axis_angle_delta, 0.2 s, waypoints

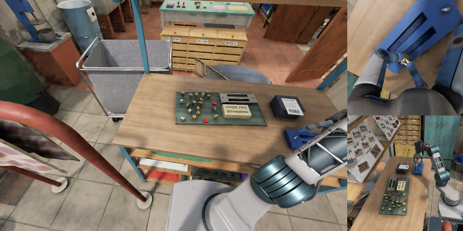R 456 -491 67, 0 0 -100, 100 0 0, 14, tips 0 -16 157, 126 0 136, 0 17 158, -126 0 136. Base. Camera 14 174 651, 60 9 -79, 15 -99 0

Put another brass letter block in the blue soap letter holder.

position: 0.0 -0.1 -0.4; rotation: 0.03 0.00 1.00 0.4; gripper: 0.0; thumb: 0.0 0.5 -0.2; index: 0.0 0.0 0.0; middle: 0.0 -0.8 -0.4; ring: 0.0 0.0 0.0
base: 0.0 0.0 0.0
